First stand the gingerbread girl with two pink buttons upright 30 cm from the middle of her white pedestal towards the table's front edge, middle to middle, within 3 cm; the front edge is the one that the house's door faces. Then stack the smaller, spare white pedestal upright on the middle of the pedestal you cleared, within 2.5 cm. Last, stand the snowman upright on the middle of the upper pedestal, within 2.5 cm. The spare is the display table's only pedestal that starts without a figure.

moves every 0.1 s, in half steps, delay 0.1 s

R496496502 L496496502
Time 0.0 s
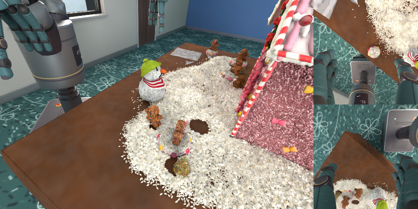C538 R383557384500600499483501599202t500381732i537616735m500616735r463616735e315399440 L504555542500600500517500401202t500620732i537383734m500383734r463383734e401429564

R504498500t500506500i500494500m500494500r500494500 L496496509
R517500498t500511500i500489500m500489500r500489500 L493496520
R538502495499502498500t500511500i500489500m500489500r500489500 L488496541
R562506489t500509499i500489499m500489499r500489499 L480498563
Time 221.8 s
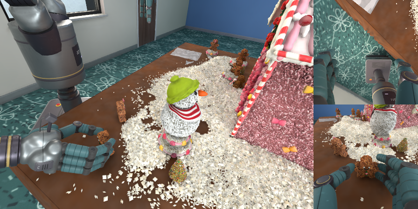C538 R452621342576542549554499416078t500448731i537548734m500554735r463547734e367494362 L482555618500600500517500401202t500620732i537383734m500383734r463383734e384417601

R496502502
R497502499m500495500r500499501
R497502499t500502500m500498500r500499500
Rt500499500m500501500r500501500
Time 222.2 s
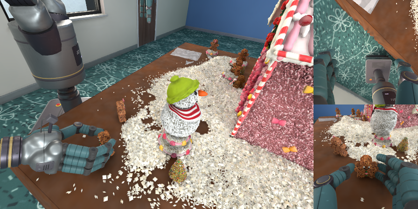C538 R452622342577542549554499416078t500448731i537548734m500554735r463547734e367494362 L482555618500600500517500401202t500620732i537383734m500383734r463383734e384417601

Rt500499500i500502500m500501500r500502500
R496502502t500498500i500503500m500502500r500503500
Rt500498500i500504500m500503500r500504500
Rt500495500i500507500m500506500r500508500
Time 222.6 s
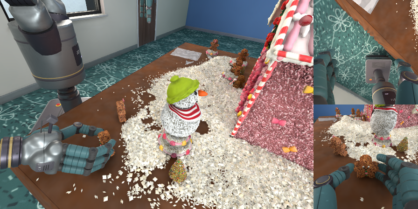C538 R452622342577542549554499416082t500445731i537550734m500556735r463548733e367494362 L482555618500600500516500401202t500620732i537383734m500383734r463383734e384417601

R498500501t500488500i500512501m500511500r500516501
Rt500481500i500516501m500514500r500524501
Rt500482500i500516501m500514500
Rt500489500i500511500m500508500r500510500
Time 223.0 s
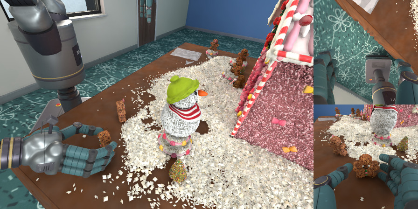C538 R452623342577542549554499416107t500432732i537563735m500568735r463567735e367494362 L482555618500600500516500401202t500620732i537383734m500383734r463383734e384417601

Rt500496500m500502500r500502500
Rr500499500
hold
hold
R498484501
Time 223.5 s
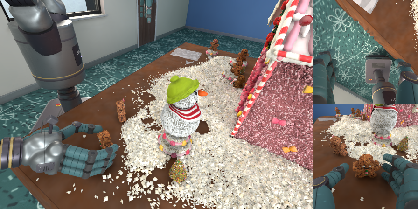C538 R452622342577542549554499416119t500425732i537571735m500572735r463572735e367494362 L482555618500600500517500401202t500620732i537383734m500383734r463383734e384417601

R496470502
R496448502
R497430504
R503416505496494502500
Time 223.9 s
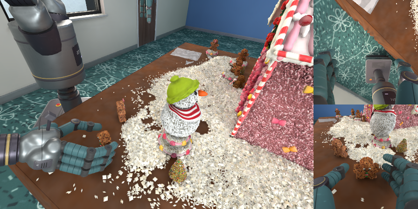C538 R452617342577542548554499416119t500425732i537571735m500572735r463572735e366489363 L482555618500600500516500401202t500620732i537383734m500383734r463383734e384417601

R506414511493488504500
R511430517488478507500
R515450524482472510500
R519466526480468509500
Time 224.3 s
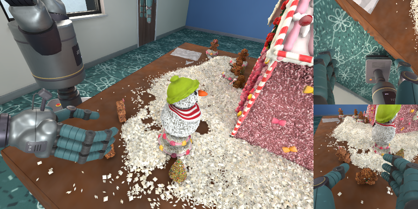C538 R453601344570548552562495421119t500425732i537571735m500572735r463572735e370472369 L482555618500600500517500401202t500620732i537383734m500383734r463383734e384417601

R518474529480468509500
R519480531480468509500
R518484533479470512500
R520486532479470512500
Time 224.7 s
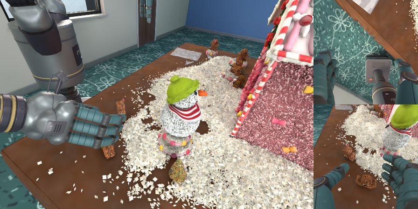C538 R457597350556560557576490436119t500425732i537571735m500572735r463572735e376466374 L482555618500600500516500401202t500620732i537383734m500383734r463383734e384417601

R521488534478470510500t500503500i500497500m500498500r500497500
R521490534478470510500t500509500i500492500m500492500r500492500
R519490535478472510500t500512500i500488500m500488500r500488500
R519490535479472512500t500512500i500488500m500488500r500488500
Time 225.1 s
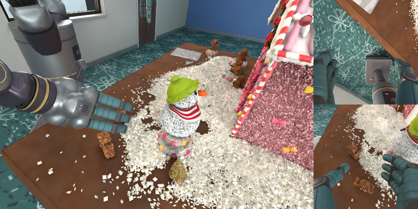C538 R461596357536574557590487458110t500430732i537567735m500568735r463568735e386458383 L482555618500600500517500401202t500620732i537383734m500383734r463383734e384417601

R519490535479470512500t500512500i500488500m500488500r500488500
R521492534476470511500t500501500i500499500m500499500r500499500
R519492535476470511500t500504500i500498500m500498500r500498500
R520492537478470510500t500503500i500497500m500496500r500496500
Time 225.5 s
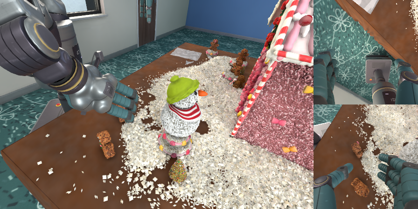C538 R465596363521583552597489478089t500440732i537556735m500557735r463557735e392454389 L482555618500600500517500401202t500620732i537383734m500383734r463383734e384417601

R519492535479470512500t500502500i500498500m500498500r500498500
R520494537479472512500t500504500i500497500m500497500r500497500
R520492537479472512500t500500501i500499500r500499500
R520494537478470510500t500503500i500498500m500498500r500498500
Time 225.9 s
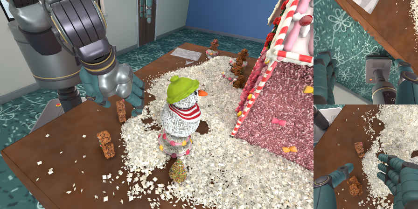C538 R469595370504591541600495500085t500442732i537555735m500556735r463555735e400449399 L482555618500600500517500401202t500620732i537383734m500383734r463383734e383417601

R522494536478470510500m500498500
R522496536476470511500e550494562
R524498535476470511500t500501500
R524500535477472512500
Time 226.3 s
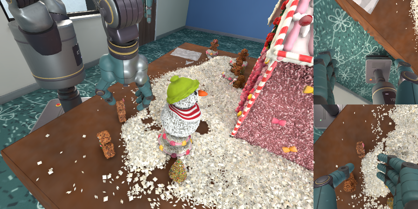C538 R473595376491596525598504522082t500444732i537553735m500554735r463554735e408446410 L482555618500600500517500401202t500620732i537383734m500383734r463383734e383417601

R523500533479472512500
R526502531478470510500
R525504529478470510500
R529506528478470510500
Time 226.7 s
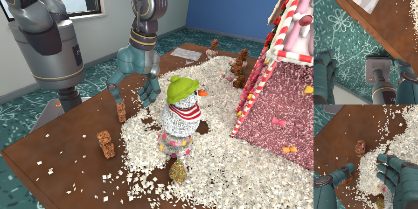C538 R479596382479598504589518543081t500444732i537553735m500554735r463554735e418446425 L482555618500600500517500401202t500620732i537383734m500383734r463383734e383417601

R529510523478472510500
R528518521476472511500
R527528520478472510500
R526550518483478507500
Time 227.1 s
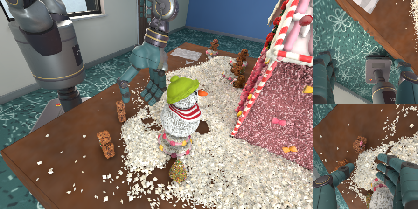C538 R486600386472595484576532556081t500444732i537553735m500554735r463553735e428450437 L482555618500600500517500401202t500620732i537383734m500383734r463383734e383417601

R522574515489486504500
R513588507
R502584504
R497564499
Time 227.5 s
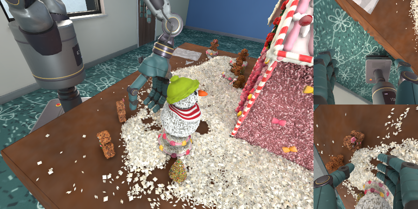C538 R490613388470592476570539560081t500444732i537553735m500554735r463553735e435460441 L482555618500600500516500401202t500620732i537383734m500383734r463383734e383417601

R496540500
R496522502
R498512501
R507506487
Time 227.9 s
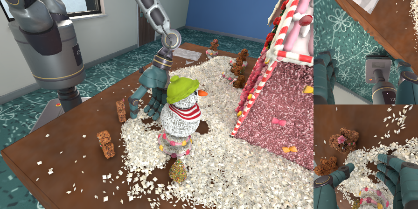C538 R490624388471592475570538560081t500444732i537553735m500553735r463553735e438467441 L482555618500600500517500401202t500620732i537383734m500383734r463383734e383417601

R515500473
R517498468
R511498474
R492496498
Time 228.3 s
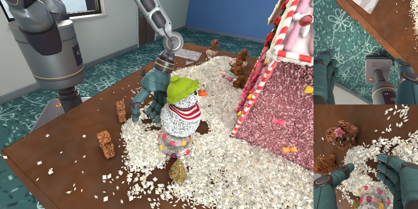C538 R493626383471593476570538560080t500444732i537553735m500553735r463553735e439472437 L482555618500600500516500401202t500620732i537383734m500383734r463383734e383417601

R474494519
R467494527
R474494519
R494496497
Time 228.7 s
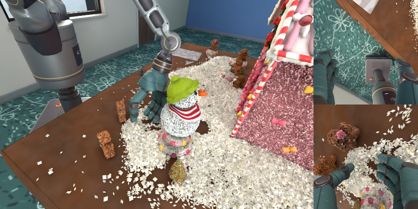C538 R489625385472593476571537560080t500444732i537553735m500553735r463553735e438467439 L482555618500600500516500401202t500620732i537383734m500383734r463383734e383417601

R511496474
R518496467
R512496475
R492496498
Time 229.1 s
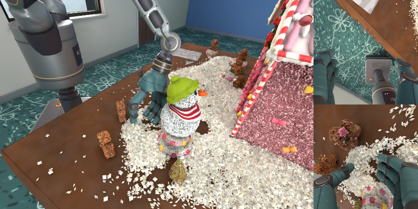C538 R491625381471593476570538560080t500444732i537553735m500553735r463553735e438470436 L482555618500600500517500401202t500620732i537383734m500383734r463383734e383417601

R473496517
R469494526
R474494519
R494494497
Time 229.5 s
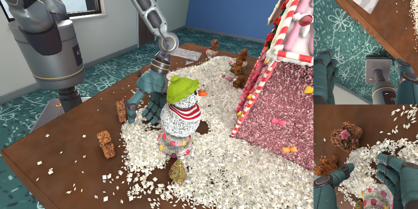C538 R486625384472593476570537560080t500444732i537553735m500553735r463553735e436465438 L482555618500600500517500401202t500620732i537383734m500383734r463383734e383417601

R510496476
R517498468
R512498475
R494496497
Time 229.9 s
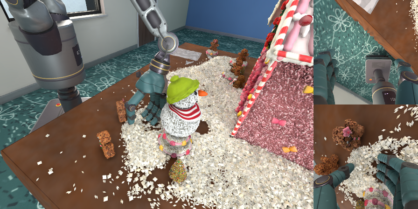C538 R489626379471593476570538560080t500444732i537553735m500553735r463553735e437469435 L482555618500600500517500401202t500620732i537383734m500383734r463383734e383417601

R474494519
R466494525
R474494519
R494496497
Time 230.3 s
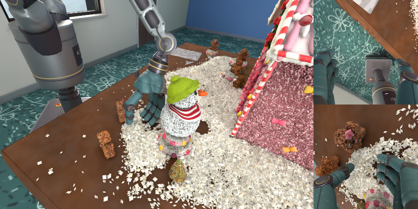C538 R484625382472593475570537560080t500444732i537553735m500553735r463553735e436464437 L482555618500600500516500401202t500620732i537383734m500383734r463383734e383417601

R512496475
R517496468
R513496474
R506496485
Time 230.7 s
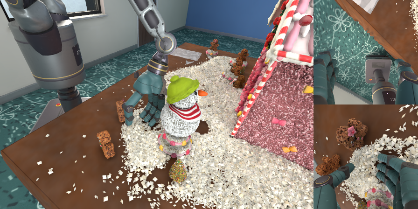C538 R486625377471593476570538560080t500444732i537553735m500553735r463553735e436468434 L482555618500600500517500401202t500620732i537383734m500383734r463383734e383417601

hold
hold
hold
hold
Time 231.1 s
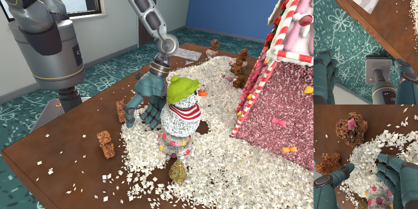C538 R487625376471593476570538560080t500444732i537553735m500553735r463553735e436469433 L482555618500600500517500401202t500620732i537383734m500383734r463383734e383417601

hold
hold
hold
hold
hold
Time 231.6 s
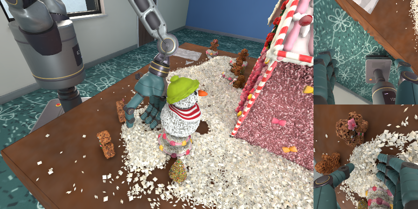C538 R487625376471593476570538560080t500444732i537553735m500553735r463553735e436469433 L482555618500600500516500401202t500620732i537383734m500383734r463383734e383417601

R498494501
R498486501
R497476504
R493460508
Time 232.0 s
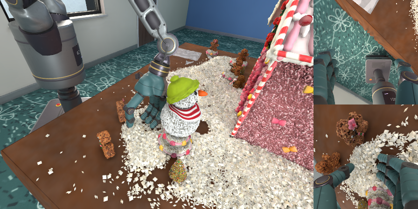C538 R487625376471593476570538560080t500444732i537553735m500553735r463553735e436468434 L482555618500600500517500401202t500620732i537383734m500383734r463383734e383417601

R490446510
R487438514e488462516
R485440515
R487456514
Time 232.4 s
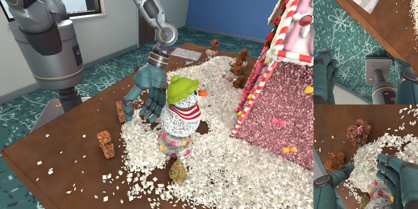C538 R485614378472593475570537561080t500444732i537553735m500553735r463553735e432457436 L482555618500600500517500401202t500620732i537383734m500383734r463383734e383417601

R490472508
R495486503
hold
hold
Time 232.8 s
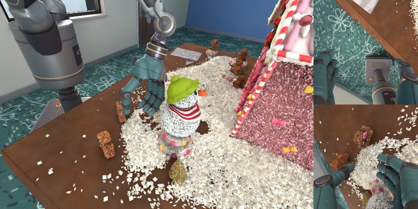C538 R484609379472593475570537561080t500444732i537553735m500553735r463553735e430454437 L482555618500600500517500401202t500620732i537383734m500383734r463383734e383417601

hold
hold
hold
R497496504
hold
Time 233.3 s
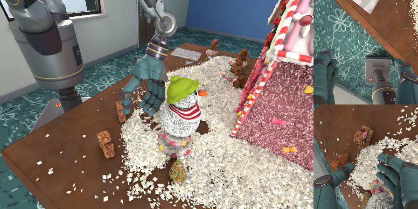C538 R484609379471593476570538560080t500444732i537553735m500553735r463553735e431455437 L482555618500600500516500401202t500620732i537383734m500383734r463383734e383417601

hold
hold
R505504504
R513514507
R526536511
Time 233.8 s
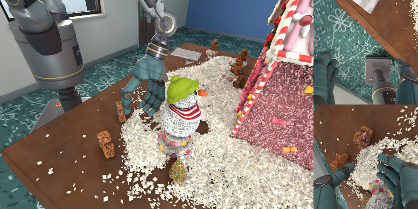C538 R485610379472593476570537560080t500444732i537553735m500553735r463553735e431455437 L482555618500600500517500401202t500620732i537383734m500383734r463383734e383417601

R534550511
R525556509
R512548505
R502532504
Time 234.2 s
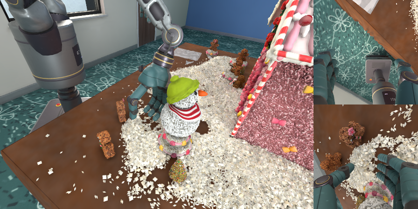C538 R491621381470592476570538560080t500444732i537553735m500553735r463553735e438469437 L482555618500600500516500401202t500620732i537383734m500383734r463383734e383417601

R497516504
R492504507
R489498513
R483494519
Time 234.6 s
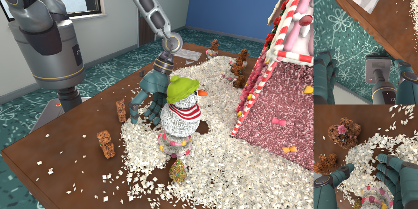C538 R490626382471593476570538560080t500444732i537553735m500553735r463553735e438469438 L482555618500600500517500401202t500620732i537383734m500383734r463383734e383417601

R478494523
R480496522
R485496515
R497494506
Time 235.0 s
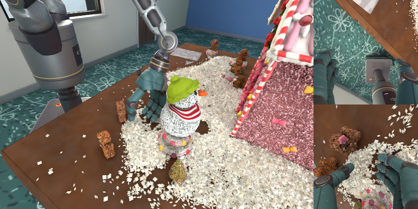C538 R487625387472593475570537560080t500444732i537553735m500553735r463553735e437465440 L482555618500600500517500401202t500620732i537383734m500383734r463383734e383417601

R508496498
R518496490
R521496484
R522496479
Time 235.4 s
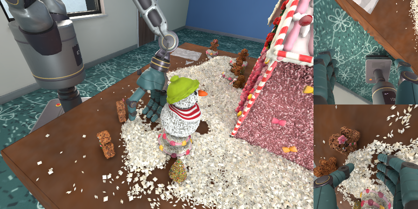C538 R489625386471593476570538560080t500444732i537553735m500553735r463553735e438467439 L482555618500600500516500401202t500620732i537383734m500383734r463383734e383417601

R520496478
R514496483
R509494491
R501496502
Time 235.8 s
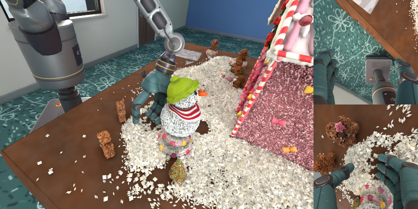C538 R493625381471593476570538560080t500444732i537553735m500553735r463553735e439472437 L482555618500600500516500401202t500620732i537383734m500383734r463383734e383417601

R496496514
R490496524
R483494527
R479494528
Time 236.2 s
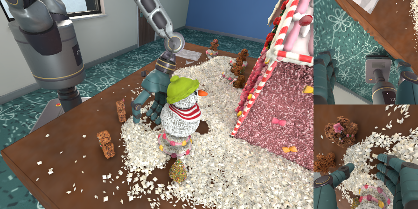C538 R493625383471593476570538560080t500444732i537553735m500553735r463553735e439471438 L482555618500600500517500401202t500620732i537383734m500383734r463383734e383417601

R478494526
R481496520
R486496512
R482496496
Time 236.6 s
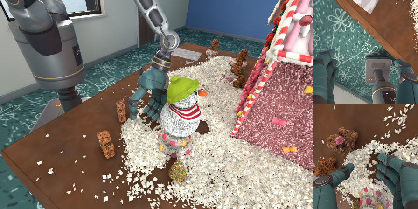C538 R489625389472593475570537560080t500444732i537553735m500553735r463553735e438466441 L482555618500600500516500401202t500620732i537383734m500383734r463383734e383417601

R477496483
R482496480
R496494484
R509494484
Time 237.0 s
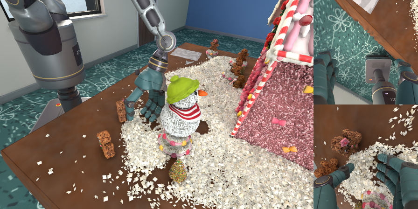C538 R486625386472593476570537561080t500444732i537553735m500553735r463553735e437465439 L482555618500600500517500401202t500620732i537383734m500383734r463383734e383417601

R515496478
R516496475
R517496477
R514496483
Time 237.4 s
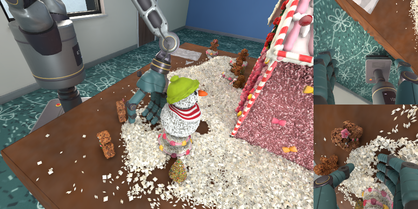C538 R489625381471593476570538560080t500444732i537553735m500553735r463553735e437468437 L482555618500600500516500401202t500620732i537383734m500383734r463383734e383417601

R506496490
R496496497
R489494504
R479494512
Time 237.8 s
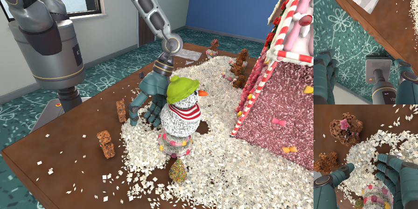C538 R490626379471593476570538560080t500444732i537553735m500553735r463553735e438470435 L482555618500600500516500401202t500620732i537383734m500383734r463383734e383417601

R474494519
R472496524
R476496522
R483496519
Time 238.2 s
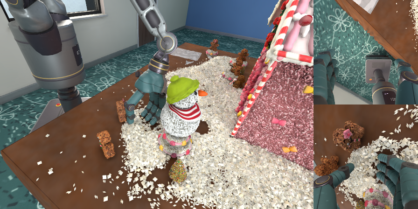C538 R485625382472593475570537560080t500444732i537553735m500553735r463553735e436465437 L482555618500600500517500401202t500620732i537383734m500383734r463383734e383417601

R486496512
R492496502
R499496489
R506494478
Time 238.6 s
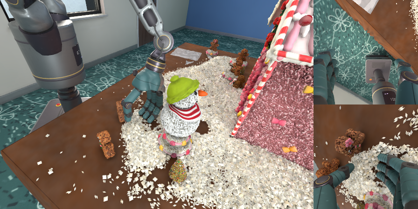C538 R484625384472593475570537560080t500444732i537553735m500553735r463553735e436464438 L482555618500600500516500401202t500620732i537383734m500383734r463383734e383417601

R511496474
R516496475
R518496479
R514494483
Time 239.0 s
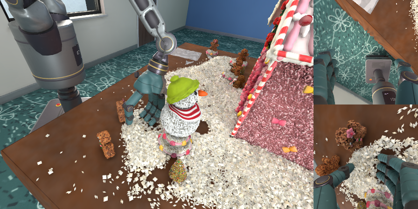C538 R487625378471593476570538560080t500444732i537553735m500553735r463553735e437468435 L482555618500600500517500401202t500620732i537383734m500383734r463383734e383417601

R509494491
R502488499
R497478504
R493458508
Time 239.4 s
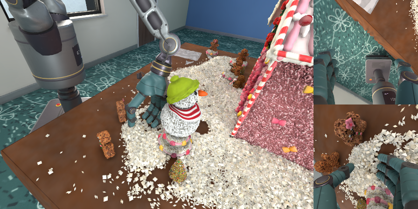C538 R489625376471593476570538560080t500444732i537553735m500553735r463553735e437469434 L482555618500600500516500401202t500620732i537383734m500383734r463383734e383417601

R488444511
R482436512
R476440511
R481454508
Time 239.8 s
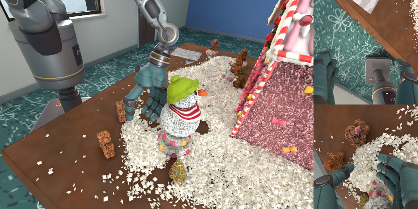C538 R486614378472593475570537561080t500444732i537553735m500553735r463553735e432457436 L482555618500600500516500401202t500620732i537383734m500383734r463383734e383417601

R488472507
R492486502
hold
hold
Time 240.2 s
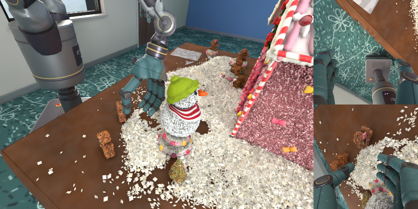C538 R484609379472593475570537561080t500444732i537553735m500553735r463553735e430454436 L482555618500600500517500401202t500620732i537383734m500383734r463383734e383417601

hold
R502504508
R507514517
R514530529
